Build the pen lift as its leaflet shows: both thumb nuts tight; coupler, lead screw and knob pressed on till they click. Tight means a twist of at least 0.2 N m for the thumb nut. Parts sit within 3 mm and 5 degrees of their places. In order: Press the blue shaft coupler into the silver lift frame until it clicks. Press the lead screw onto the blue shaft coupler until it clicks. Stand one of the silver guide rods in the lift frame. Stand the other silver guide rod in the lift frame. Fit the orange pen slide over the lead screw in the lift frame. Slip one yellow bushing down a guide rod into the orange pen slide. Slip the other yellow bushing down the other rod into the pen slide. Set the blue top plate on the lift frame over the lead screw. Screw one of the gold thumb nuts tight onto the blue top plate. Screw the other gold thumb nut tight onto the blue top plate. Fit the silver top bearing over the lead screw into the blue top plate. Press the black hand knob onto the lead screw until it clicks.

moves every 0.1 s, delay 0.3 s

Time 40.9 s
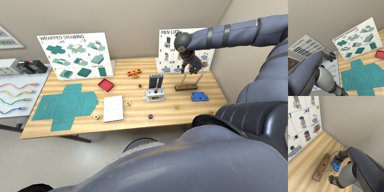C561 R563617356496600500599504510035t515522625i524571625m506571625r490540566l479539560e604538320 L378547309500600500537500407096t515512623i523394624m506394625r490460566l479461559e363545225 E479561

R500516500t500505499i500497500m500497500r500500499
R500509500t501509498i499495499m500495499r500500497l500500497e500507501
Rt501513497i499493498m500494498l501500497
R501500499t500496501i500501500m500502500r500500501l500500501
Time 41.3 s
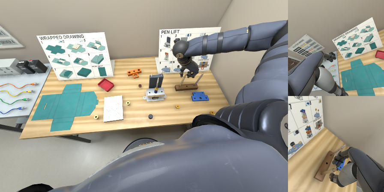C561 R563625357496600499599504510025t515527624i524568625m506567625r490540566l479539560e603542321 L378546309500600500537500407096t515512623i523394624m506394625r490460566l479461559e363545225 E479561

Rr500500502l500500502
Rt500502501i499497500m499497500
Rt500503501i499497500m499497500
Rt500504501i499497500m499497501
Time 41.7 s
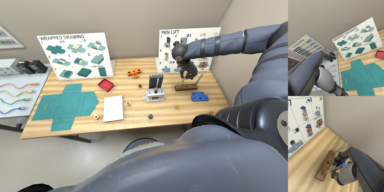C561 R563628357496600500599504510011t516537622i523562624m506562624r490540563l479539557e603544322 L378547309500600500537500407096t515512623i523394624m506394625r490460566l479461559e363545225 E479561

R500500500t500503501i499497500m499497500
Rm499496500
Rm499495499
Ri500497500m499495499
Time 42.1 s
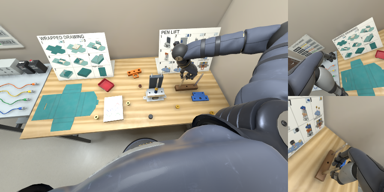C561 R563628356496600500599504510014t516533624i522562625m505562625r490540565l478539559e603544322 L378547309500600500537500407096t515512623i523394624m506394625r490460566l479461559e363545225 E479561

Ri500497500m500495499
Rt500501499i500497500m500495498
Rt499500499i500496499m501494497
Ri499496499m501494497
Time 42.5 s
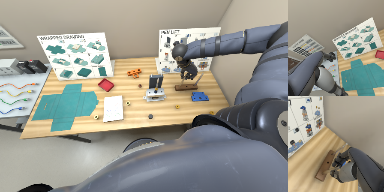C561 R563628356496600500599505510008t516536625i521559625m504558625r490540565l478539559e603544322 L378547309500600500537500407096t515512623i523394624m506394625r490460566l479461559e363545225 E479561

Rt499503499i499496499m501494497
Rt499506498i499496499
R500498500t499509498i500496499m500494497
R500489500
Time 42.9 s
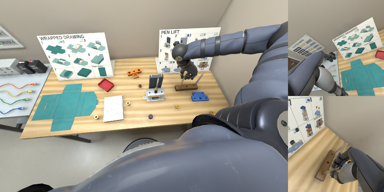C561 R563628356496600500599505510005t516534625i521554624m505553623r490540565l478539559e603544322 L378547309500600500537500407096t515512623i523394624m506394625r490460566l479461559e363545225 E479561

R499477498
R497466491501503500500
R494457483501507500500
R491451475500510500500
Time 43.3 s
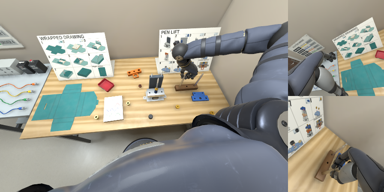C561 R563626356496600500599504510004t516534625i521553624m505552623r490540565l478539559e604543321 L378547309500600500537500407096t515512623i523394624m506394625r490460566l479461559e363545225 E479561

R489448470499512500500e502484495
R487447468499513500500e497476497
R483449468499514500500e490465499
R471461469499517500500e477462508
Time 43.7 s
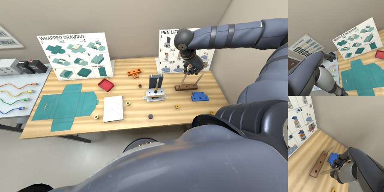C561 R561608350495600501600505501004t516534625i521553624m504552623r490540565l478539559e607539318 L378547309500600500537500407096t515512623i523394624m506394625r490460566l479461559e363545225 E479561

R457474472499519499500e464468519
R447488477499520499500e452474525
R442501483499521500500e446482526
R443518494499520501500e446494526
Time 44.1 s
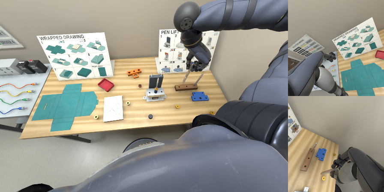C560 R552587336495600502598505479004t516534625i521553624m504552623r490540565l478539559e602526318 L378546309500600500537500407096t515512623i523394624m506394625r490460566l479461559e363545225 E479561

R448532507499519501500e449507525
R455540516499518501500e453516522
R461543520500516501500e459521518
R471539517500512501500
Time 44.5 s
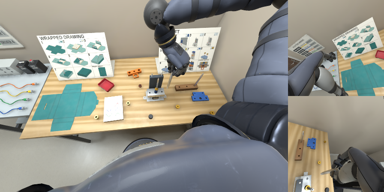C561 R529587329497600503587504451004t516534625i521553624m504552623r490540565l478539559e580518329 L378547309500600500537500407096t515512623i523394624m506394625r490460566l479461559e363545225 E479561

R480531511500507501500
R490517505500504501500
hold
R500501499501500501500
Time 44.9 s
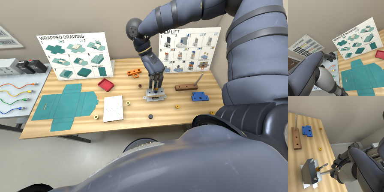C561 R512604336498600503573503432004t516534625i521553624m504552623r490540565l478539559e562526337 L378547309500600500537500407096t515512623i523394624m506394625r490460566l479461559e363545225 E479561

hold
R500500500
hold
hold
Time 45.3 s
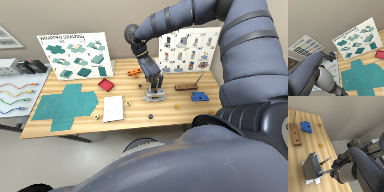C561 R509609337498600503571504430004t516534625i521553624m504552623r490540565l478539559e559529338 L378546309500600500537500407096t515512623i523394624m506394625r490460566l479461559e363545225 E479561

R501501499
R501505499
R500509500
R500510500
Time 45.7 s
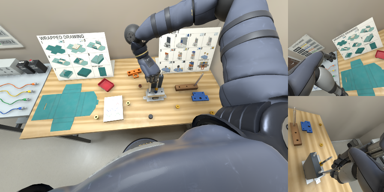C561 R509609337497600503571504430004t516534625i521553624m504552623r490540565l478539559e559529338 L378546309500600500537500407096t515512623i523394624m506394625r490460566l479461559e363545225 E479561

R500509500
R500511499
R501513499
R501508499
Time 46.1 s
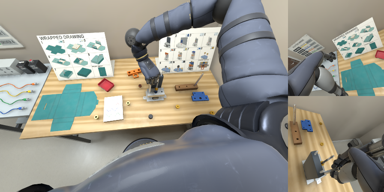C561 R509612337497600503571504430004t516534625i521553624m504552623r490540565l478539559e559530339 L378546309500600500537500407096t515512623i523394624m506394625r490460566l479461559e363545225 E479561

hold
Rt498504499i499495498
Rt499507498i499494497
R500501500t499506498i499495498m500496498
